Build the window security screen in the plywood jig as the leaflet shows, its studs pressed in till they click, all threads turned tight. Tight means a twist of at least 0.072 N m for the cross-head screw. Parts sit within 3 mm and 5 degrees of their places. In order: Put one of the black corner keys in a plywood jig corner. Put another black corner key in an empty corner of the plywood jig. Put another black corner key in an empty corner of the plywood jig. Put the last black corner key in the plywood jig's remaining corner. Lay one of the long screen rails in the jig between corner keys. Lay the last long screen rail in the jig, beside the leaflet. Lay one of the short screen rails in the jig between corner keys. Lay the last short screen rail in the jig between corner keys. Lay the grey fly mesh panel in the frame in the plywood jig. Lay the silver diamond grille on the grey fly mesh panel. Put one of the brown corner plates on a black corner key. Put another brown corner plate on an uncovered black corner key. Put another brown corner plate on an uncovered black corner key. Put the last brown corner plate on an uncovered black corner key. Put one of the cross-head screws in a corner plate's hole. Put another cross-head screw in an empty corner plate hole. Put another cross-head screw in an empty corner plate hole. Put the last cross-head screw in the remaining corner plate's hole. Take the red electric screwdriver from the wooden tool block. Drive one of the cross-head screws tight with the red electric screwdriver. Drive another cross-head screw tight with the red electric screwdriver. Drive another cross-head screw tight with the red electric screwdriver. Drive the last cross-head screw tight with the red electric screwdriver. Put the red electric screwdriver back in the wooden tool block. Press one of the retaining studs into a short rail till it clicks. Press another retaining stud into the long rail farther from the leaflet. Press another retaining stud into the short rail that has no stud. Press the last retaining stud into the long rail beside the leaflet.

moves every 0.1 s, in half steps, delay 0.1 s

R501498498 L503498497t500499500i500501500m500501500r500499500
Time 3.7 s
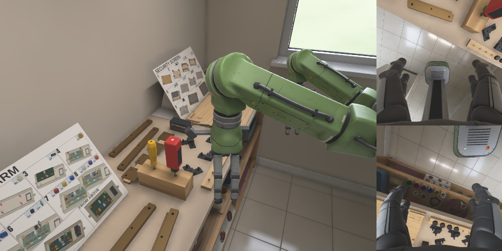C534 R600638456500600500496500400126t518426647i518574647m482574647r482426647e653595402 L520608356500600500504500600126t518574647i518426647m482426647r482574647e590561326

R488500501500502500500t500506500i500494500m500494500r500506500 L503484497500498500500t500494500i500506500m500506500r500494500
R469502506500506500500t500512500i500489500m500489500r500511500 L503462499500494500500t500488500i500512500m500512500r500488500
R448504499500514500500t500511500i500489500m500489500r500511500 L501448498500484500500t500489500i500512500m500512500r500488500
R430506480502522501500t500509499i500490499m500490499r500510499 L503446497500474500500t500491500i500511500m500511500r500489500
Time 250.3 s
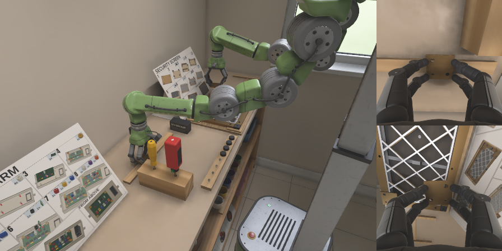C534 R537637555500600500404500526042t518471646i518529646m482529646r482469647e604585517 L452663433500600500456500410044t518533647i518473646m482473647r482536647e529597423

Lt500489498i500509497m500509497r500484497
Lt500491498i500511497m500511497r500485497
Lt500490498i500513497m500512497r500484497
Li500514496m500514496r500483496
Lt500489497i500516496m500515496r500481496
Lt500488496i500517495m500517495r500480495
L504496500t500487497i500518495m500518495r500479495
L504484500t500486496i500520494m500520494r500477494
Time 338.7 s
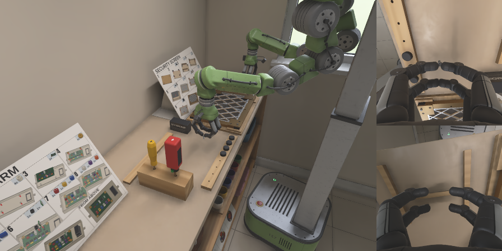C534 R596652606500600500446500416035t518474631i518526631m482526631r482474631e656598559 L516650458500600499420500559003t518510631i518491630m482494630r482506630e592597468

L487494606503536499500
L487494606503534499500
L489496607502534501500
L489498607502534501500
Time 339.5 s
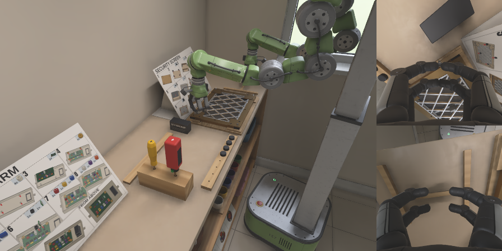C534 R596652606500600500446500416035t518474631i518526631m482526631r482474631e656598559 L510650504500600499459501591003t518510631i518491630m482494630r482506630e582595479

L496516553502518501500
L497520525
L500514509502502501500
hold
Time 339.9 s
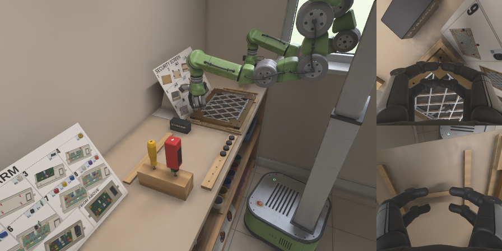C534 R596652606500600500446500416035t518474631i518526631m482526631r482474631e656598559 L509653512500600499467501594003t518510631i518491630m482494630r482506630e580596482

hold
L501498498502500501500
hold
hold
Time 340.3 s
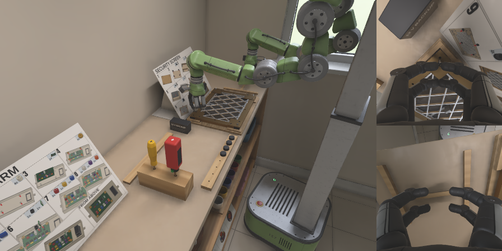C534 R596652606500600500446500416035t518474631i518526631m482526631r482474631e656598559 L509653512500600500467500595003t518510631i518491630m482494630r482506630e580596482

hold
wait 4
L502506501
L502512501
L500512500
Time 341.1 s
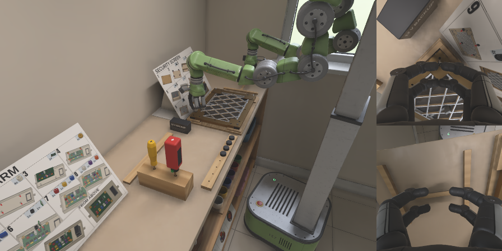C534 R596652606500600500446500416035t518474631i518526631m482526631r482474631e656598559 L509655512500600500467500595003t518510631i518491630m482494630r482506630e580597482

L500510500
L503510499
L503508499
hold
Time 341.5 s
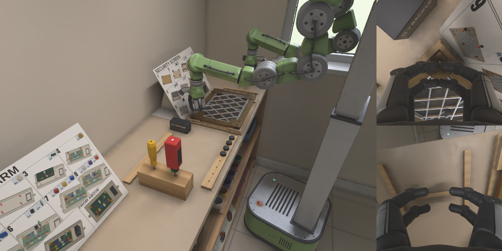C534 R596652606500600500446500416035t518474631i518526631m482526631r482474631e656598559 L509657512500600500467500594003t518510631i518491630m482494630r482506630e580598482

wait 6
L503500499
L502502501
L502502501
L501502498
